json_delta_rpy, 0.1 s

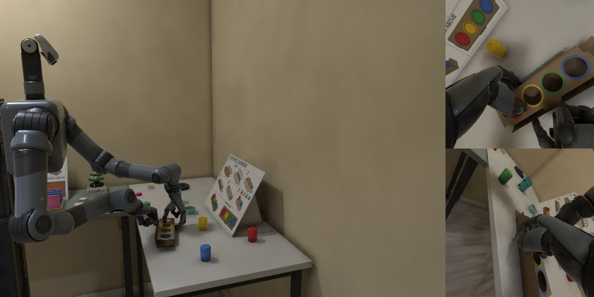R 425 -39 30, 24 -5 -97, 64 76 13, 0, tips 35 78 95, 29 109 121, 6 40 65, -13 38 59. L 512 3 37, -53 12 -84, -82 19 54, 41, tips 17 -31 124, 27 -88 125, 6 -89 125, -13 -42 61. Base. Camera 233 -1392 622, 35 92 -18, 93 -36 -1

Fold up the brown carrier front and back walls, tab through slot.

{"left": {"grip": 0.25, "thumb": {"thumb_x": 0.1, "thumb_y": 2.1, "thumb_z": 0.4}}}
